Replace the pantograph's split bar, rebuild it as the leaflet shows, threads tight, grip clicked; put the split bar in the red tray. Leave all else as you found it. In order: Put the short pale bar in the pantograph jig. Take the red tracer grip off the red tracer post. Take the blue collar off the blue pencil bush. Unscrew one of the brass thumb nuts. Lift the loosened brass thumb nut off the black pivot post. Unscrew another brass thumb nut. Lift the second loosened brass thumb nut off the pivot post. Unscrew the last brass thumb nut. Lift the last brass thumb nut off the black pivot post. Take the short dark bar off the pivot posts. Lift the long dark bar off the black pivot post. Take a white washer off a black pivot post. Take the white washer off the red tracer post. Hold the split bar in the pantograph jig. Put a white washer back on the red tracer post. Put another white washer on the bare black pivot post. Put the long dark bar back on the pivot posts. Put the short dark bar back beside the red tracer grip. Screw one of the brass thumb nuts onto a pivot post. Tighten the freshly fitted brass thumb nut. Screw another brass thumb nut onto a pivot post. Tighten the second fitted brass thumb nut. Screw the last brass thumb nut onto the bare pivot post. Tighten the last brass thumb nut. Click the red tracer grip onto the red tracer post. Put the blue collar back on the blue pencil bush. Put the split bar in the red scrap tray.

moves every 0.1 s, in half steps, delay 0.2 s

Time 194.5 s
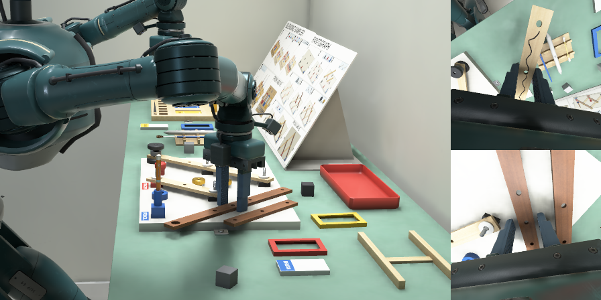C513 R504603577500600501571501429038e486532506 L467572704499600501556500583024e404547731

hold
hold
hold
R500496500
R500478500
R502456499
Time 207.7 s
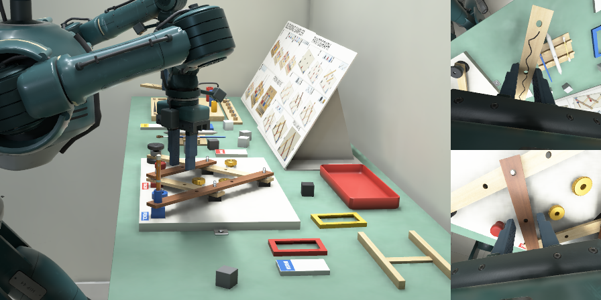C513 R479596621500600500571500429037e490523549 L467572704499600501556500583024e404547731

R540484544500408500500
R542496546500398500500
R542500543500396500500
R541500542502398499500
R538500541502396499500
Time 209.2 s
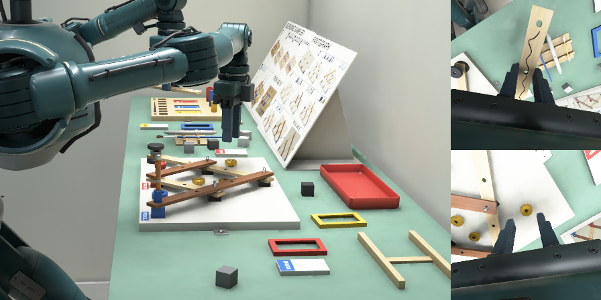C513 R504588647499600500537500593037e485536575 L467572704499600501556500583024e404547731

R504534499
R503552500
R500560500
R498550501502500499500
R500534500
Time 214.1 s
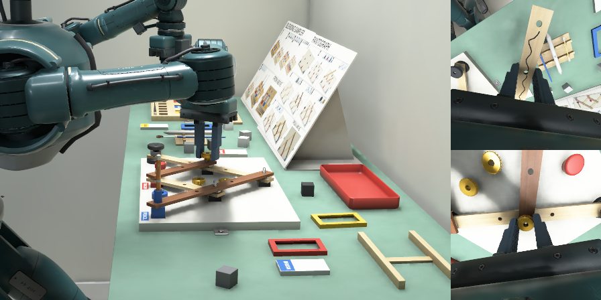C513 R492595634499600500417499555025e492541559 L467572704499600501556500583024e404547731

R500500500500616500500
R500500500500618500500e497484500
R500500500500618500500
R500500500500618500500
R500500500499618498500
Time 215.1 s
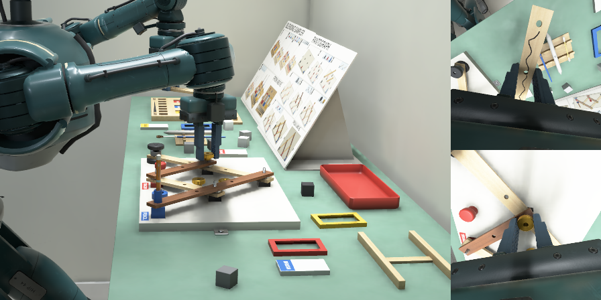C513 R492595634500600500594500535025e491534559 L467572704499600501556500583024e404547731

R500500500500618500500e494478502
R500500500499618498500
R500500500499618498500
R502500499500618500500
R502500499500618500500
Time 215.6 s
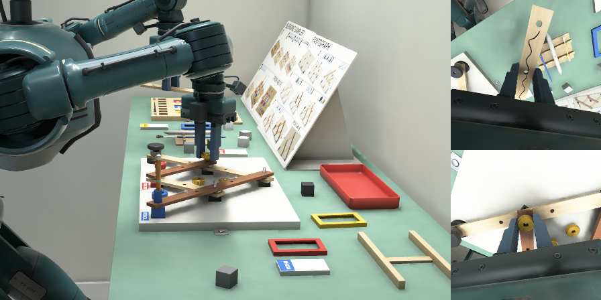C513 R492595634500600500574500433025e489530560 L467572704499600501556500583024e404547731

R502500499499616498500
R502500499499618498500
R502500499499618498500
R502500499500618500500
R502500499500618500500e487470509
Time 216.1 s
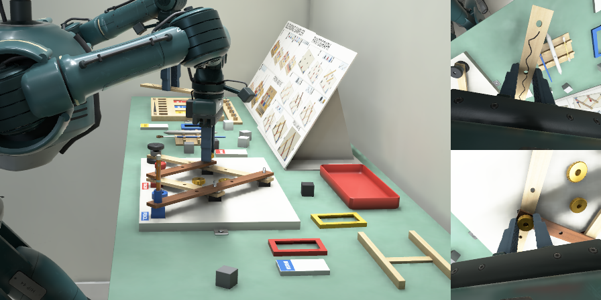C513 R492595634500600500474500404025e488525561 L467572705499600501556500583024e404547731

R502500499499610498500
R502500499499568498500
R502500499500526500500
hold
hold
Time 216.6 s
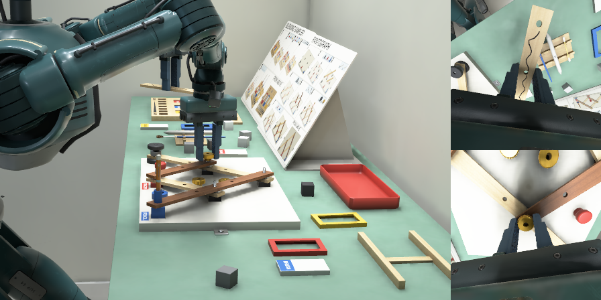C513 R492595634500600500406500466025e485518563 L467572705499600501556500583024e404547731

R500500500500452500510
R500500500500404500507
R500500500500386500500
R500500500500384500500
R500500500500384500500
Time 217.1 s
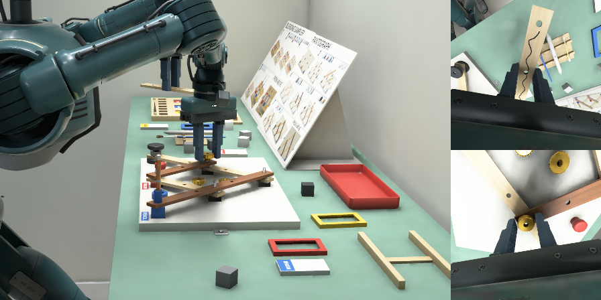C513 R492595634499600500422500438033e486521562 L467572704499600501556500583024e404547731

R500500500500384500500
R500500500500384500500
R500500500500386500500
R498500501500386500500
R498500501500386500500
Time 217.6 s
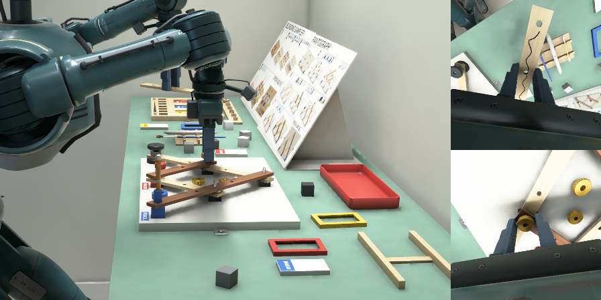C513 R492595634500600500519500402032e489527560 L467572704499600501556500583024e404547731

R500500500500384500500
R500500500500384500500
R500500500500386500500
R500500500500384500500
R500500500500384500500
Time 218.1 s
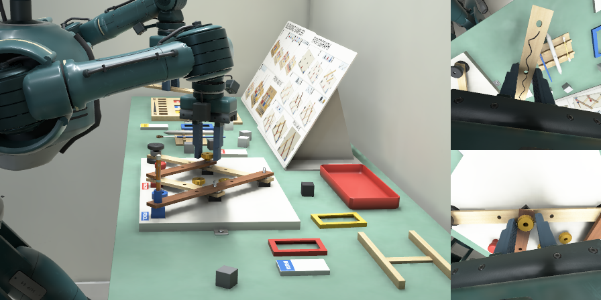C513 R492595634500600500595500470032e490532559 L467572704499600501556500583024e404547731

R500500500500384500500
R500500500498384501500
R500500500498386501500
R501500502500384500500
R500502500500384500500
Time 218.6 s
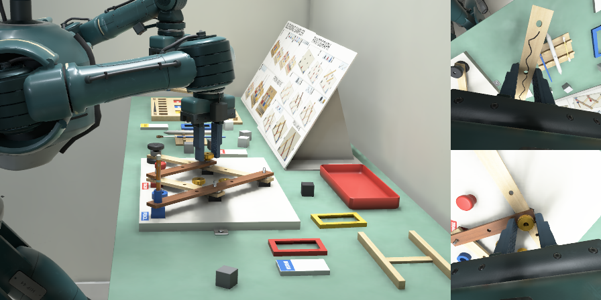C513 R492595634500600500571500571032e491536559 L467572704499600501556500583024e404547731

R500500500500384500500
R500500500500384500500
R500500500500384500500
R500500500500384500500
R500500500500386500500
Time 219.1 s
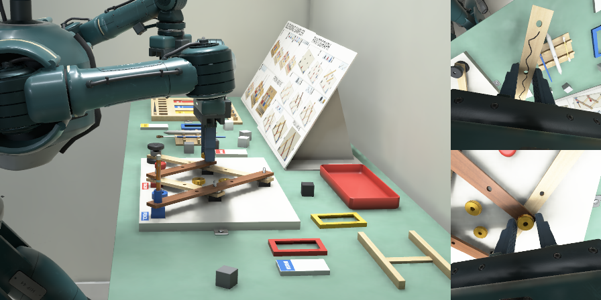C513 R492595634500600501471499596032e492539559 L467572704499600501556500583024e404547731

R500500500500394500500
R500500500500434500500
R500500500500476500500
hold
hold
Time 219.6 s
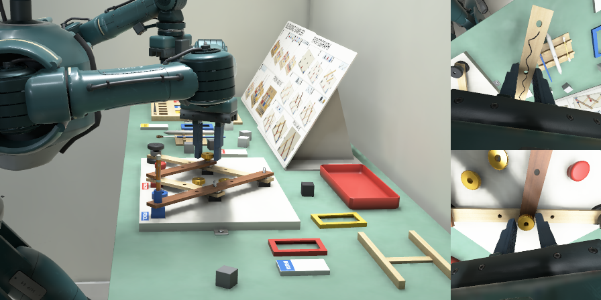C513 R492595634500600501406499533032e492541559 L467572704499600501556500583024e404547731

R500500500500548500488
R500500500500596500500
R498500501500614500500
R500502500500616500500e498488501
R500502500500616500500
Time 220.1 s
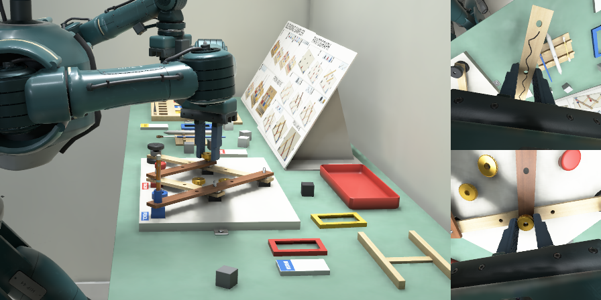C513 R492595634500600501422499562026e492541559 L467572704499600501556500583024e404547731

R500502500500614500500
R500502500500616500500
R500502500500616500500
R500502500501616502500
R500502500502614499500e497484500
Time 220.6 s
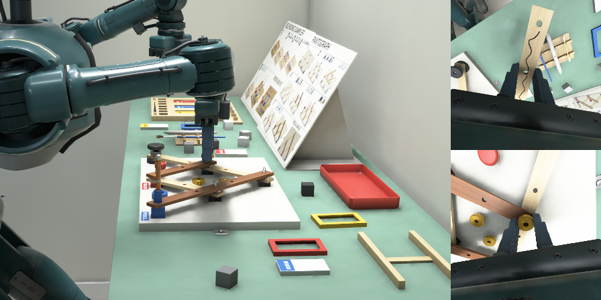C513 R492595634500600500518500598025e491538559 L467572704499600501556500583024e404547731

R500502500502616499500
R500502500500618500500
R501502502500616500500
R501502502500614500500 L500500500
R500502500502616499500
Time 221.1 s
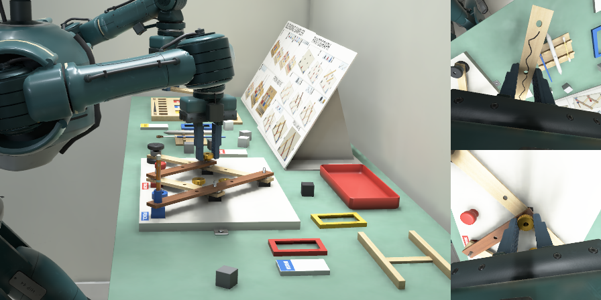C513 R492595634500600500596500529025e491534559 L467572704499600501556500583024e404547731

R500502500500616497500
R502502499499616498500e494478505
R503502500500616500500
R502502499500614500500
R502502499499614498500
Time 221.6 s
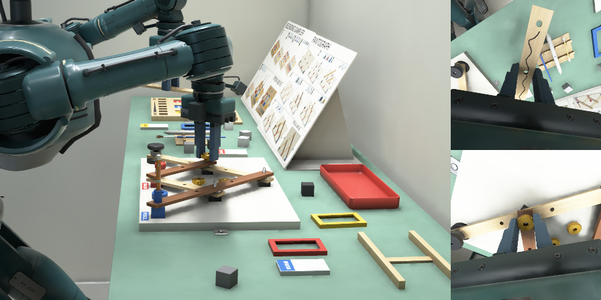C513 R491595634500600500571500429025e490530560 L467572704499600501556500583024e404547731

R502502499499616498500
R502502499499616498500
R502502499500616500500
R502502499498616501500e488474508
R502502499498616501500
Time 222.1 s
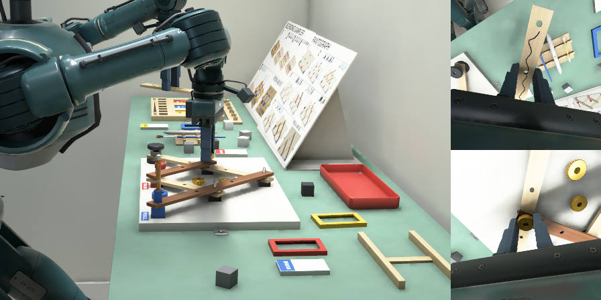C513 R492596634500600501471501404025e488525561 L467572704499600501556500583024e404547731

R502502499499608498500
R502502499499568498500
hold
R502502499500504500500
hold
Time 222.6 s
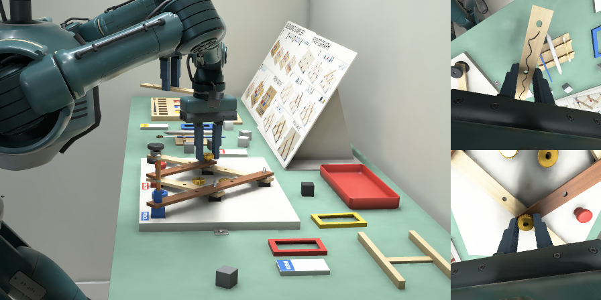C513 R492596634500600501406500467025e485519562 L467572704499600501556500583024e404547731

hold
R502502499500452500510
R502502499500402500507
R500502500500384500500
R498500501500384500500
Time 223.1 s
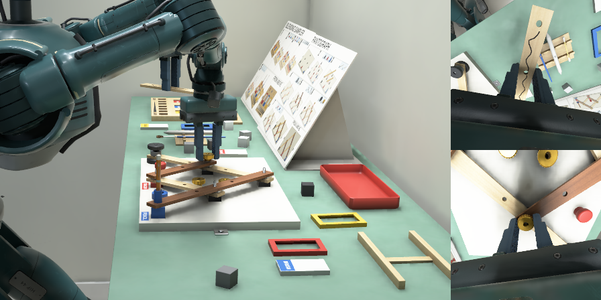C513 R492596634500600501410500456028e486520562 L467572705499600501556500583024e404547731

R500498500500386500500
R500500500500384500500
R500500500500384500500
R500500500500384500500
R500500500500386500500
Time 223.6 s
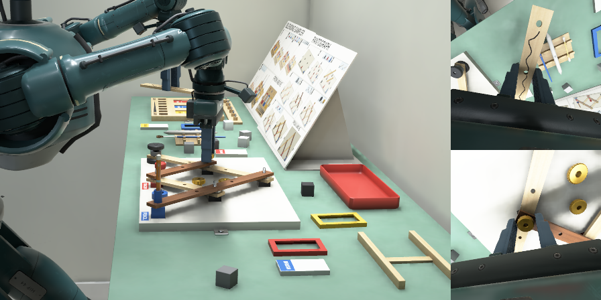C513 R492596634499600500497500400032e488527560 L467572704499600501556500583024e404547731

R500500500500384500500
R498500501500384500500
R500500500500384500500
R500500500500384500500
R500500500500384500500
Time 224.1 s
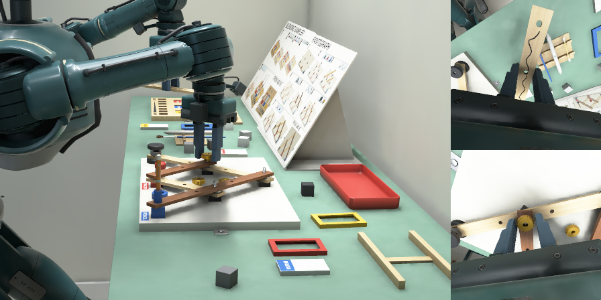C513 R492596634500600500587500451032e490532560 L467572704499600501556500583024e404547731

R500500500500384500500
R500500500500386500500
R500500500500384500500
R500500500500384500500
R500500500500384500500
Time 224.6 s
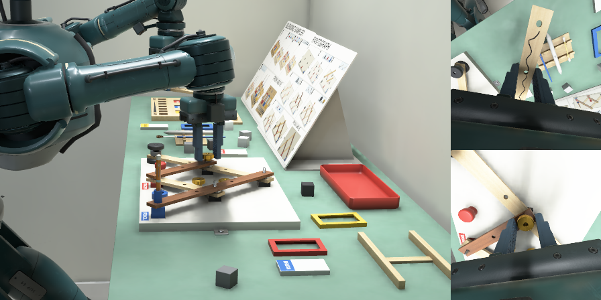C513 R492596634500600500584500554032e491536559 L467572704499600501556500583024e404547731

R500502500498384501500
R500500500498384501500
R498500501500384500500
R500500500500384500500
R500500500500384500500
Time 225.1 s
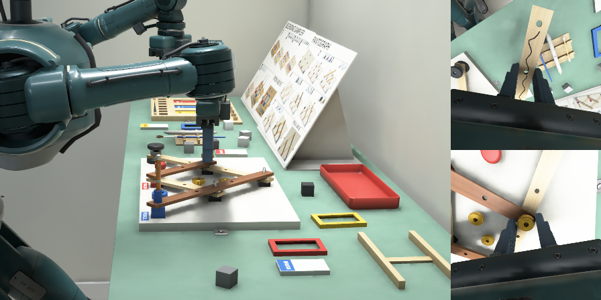C513 R492596634500600500492500600032e491539559 L467572704499600501556500583024e404547731

R501500502500384500500
R500500500500394500500
R500500500500432500500
hold
hold
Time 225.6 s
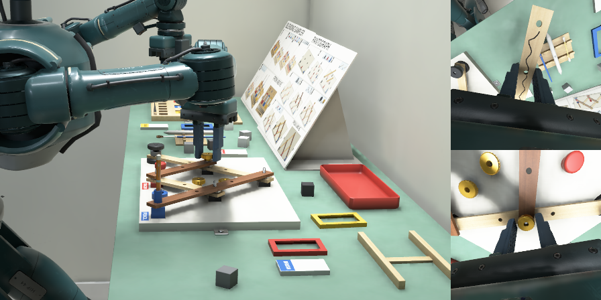C513 R492596634500600501409499541032e492541559 L467572704499600501556500583024e404547731

hold
R500500500500548500488
R500500500500596500500
R498500501500614500500
R500500500500614500500e498486501
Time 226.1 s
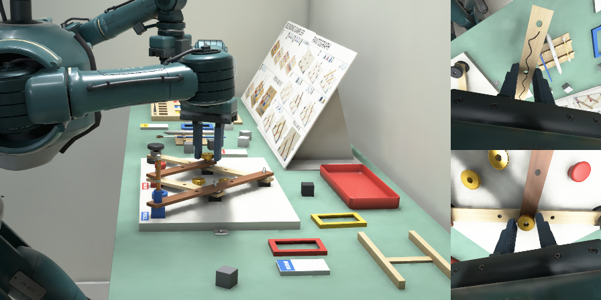C513 R492596634500600501410499543032e492541559 L467572704499600501556500583024e404547731

R500502500500616500500
R500502500500618500500
R500502500500616500500
R500502500500614500500
R500502500502616499500
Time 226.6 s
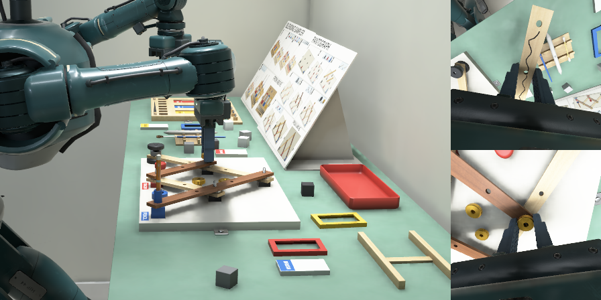C513 R492596634500600500497500600025e491538559 L467572704499600501556500583024e404547731

R500502500502616499500
R500502500500614500500e497486500
R501502502500616500500
R501502502502616499500
R500502500502616499500
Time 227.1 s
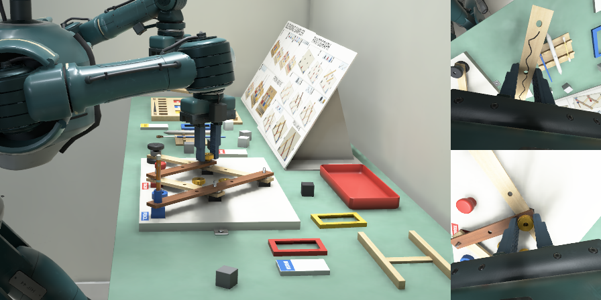C513 R492596634500600500587500550025e491536559 L467572704499600501556500583024e404547731

R502502499502614499500
R502502499500616500500
R502502499500616500500e494478505
R502502499499616498500
R502502499499618498500
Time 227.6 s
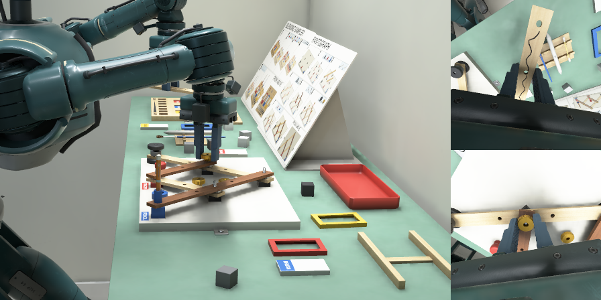C513 R492596634499600501585501447025e490532559 L467572704499600501556500583024e404547731

R502502499499618498500
R502502499499614498500
R502502499498614501500
R502502499498616501500
R500502500499616498500
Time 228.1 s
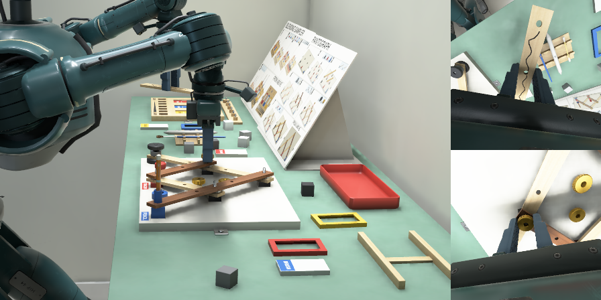C513 R492596634500600501493501400025e488527560 L467572704499600501556500583024e404547731

R502502499499618498500
R502502499500608500500
R502502499500568500500
hold
hold
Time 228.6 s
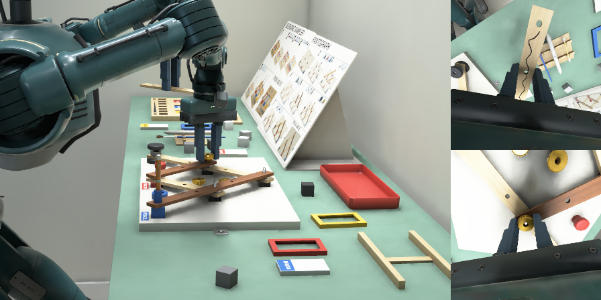C513 R492596634499600501409500458025e486521562 L467572704499600501556500583024e404547731

hold
R500500500500500500500
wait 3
R500502500500450500510
R500502500500402500507
R500502500500386500500
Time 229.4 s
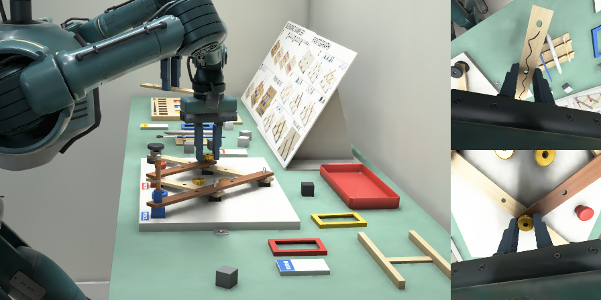C513 R492596634500600501406500465025e486521562 L467572704499600501556500583024e404547731

R500500500500384500500
R500500500500384500500
R500500500500384500500
R500500500500384500500
R500500500500384500500
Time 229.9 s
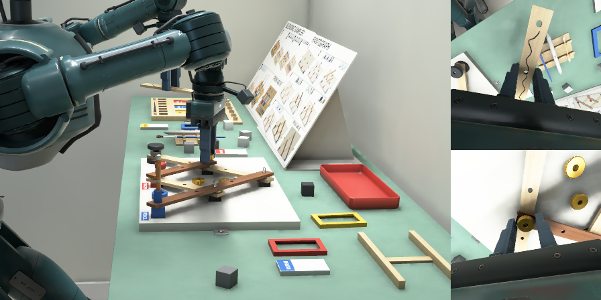C513 R492596634499600500487500401032e488527560 L467572704499600501556500583024e404547731

R500500500500384500500
R500500500500386500500
R500500500500384500500
R500500500500386500500
R500500500500384500500
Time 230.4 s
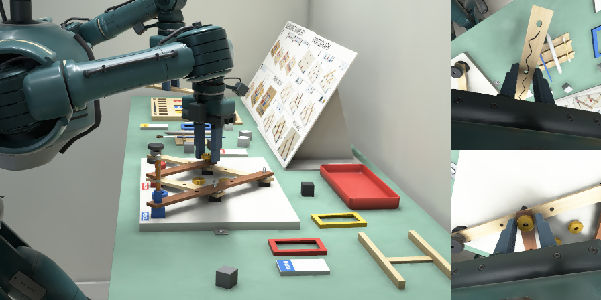C513 R492596634500600500582500442032e490532560 L467572704499600501556500583024e404547731

R500500500500384500500
R500500500500386500500
R500500500500384500500
R500500500500384500500
R501500502500384500500
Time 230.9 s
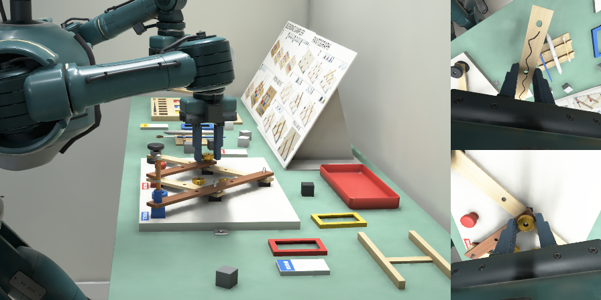C513 R492596634500600500589500545032e491536559 L467572704499600501556500583024e404547731

R500500500498382501500
R500500500498384501500
R498500501500386500500
R500500500500386500500
R500500500500384500500
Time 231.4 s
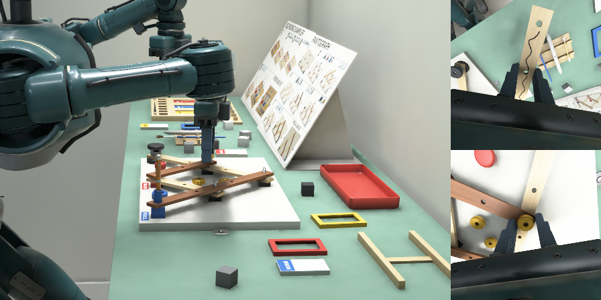C513 R492596634500600500502500600032e491539559 L467572704499600501556500583024e404547731

R500500500500384500500
R500500500500384500500
R500500500500392500500
R500502500500432500500
hold
